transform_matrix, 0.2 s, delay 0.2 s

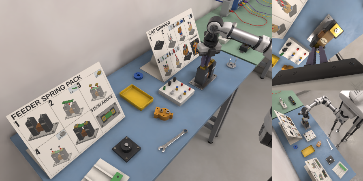R 676 -251 1019, 0 0 -100, -57 -82 0, 12. Base. Camera 305 697 1736, 48 -53 -69, -74 -67 0
matrix: 0.819 -0.574 0.002 0.676 -0.574 -0.819 0.000 -0.251 0.002 -0.001 -1.000 1.019; gripper: 0.012
base: 0.000 0.000 0.000

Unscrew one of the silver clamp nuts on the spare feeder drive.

matrix: 0.948 0.318 0.001 0.675 0.318 -0.948 0.003 -0.252 0.001 -0.002 -1.000 1.020; gripper: 0.000
